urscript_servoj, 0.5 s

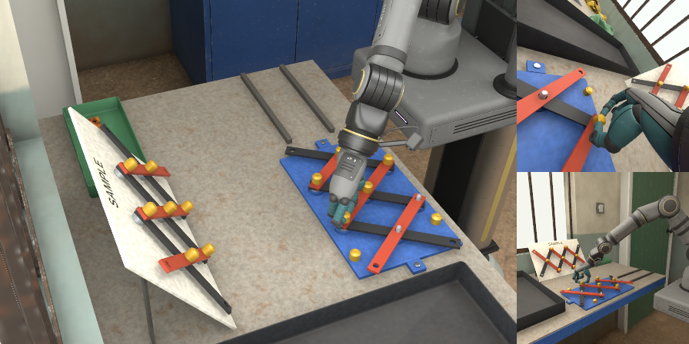R joints -38 32 7 96 -28 17 32, 456 367 30, 0 0 -100, 82 57 0, 6, tips 15 26 90, 16 50 91, 6 38 52. Torso joints 477. Base. Camera 907 1035 830, -31 -68 -66, -92 40 2
servoj([-0.6563, 0.5585, 0.1193, 1.6759, -0.4965, 0.3015, 0.5590])
rq_move(237)
set_thumb([0.015, 0.026, 0.090])
set_index([0.016, 0.050, 0.091])
set_middle([0.006, 0.038, 0.052])
set_torso([0.477])
set_base([0.000, 0.000, 0.0000])

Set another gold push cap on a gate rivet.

rq_move(222)
set_thumb([0.015, 0.022, 0.090])
set_index([0.016, 0.053, 0.092])
set_middle([0.006, 0.037, 0.053])
set_base([0.000, 0.000, 0.0001])
